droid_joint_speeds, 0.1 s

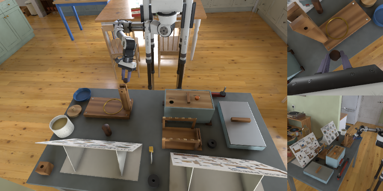R joints 105 87 -85 135 -108 82 53, 595 -246 174, 38 -17 -91, -39 -92 1, 32. Torso joints 675. Base. Camera 1338 29 848, -66 -15 -74, -14 99 -8

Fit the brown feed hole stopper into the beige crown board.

[-0.54, 0.11, 0.08, 0.21, 0.02, 0.16, 0.43, 0.77, 0.000, 0.000, 0.000, 0.00]
